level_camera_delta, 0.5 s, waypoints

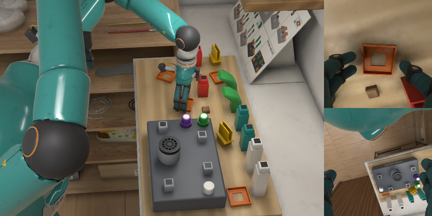R -181 629 699, 0 100 0, 14 0 99, 126, tips 0 -75 146, 12 74 147, -12 74 147. L 68 989 1028, -1 100 0, 26 1 97, 67, tips 0 42 146, 12 -42 147, -12 -41 147. Base. Camera 1030, 0 71 71, 100 0 0

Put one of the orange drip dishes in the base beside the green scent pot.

R500500500 L500511500500500499495t500496500i500504500m500504500
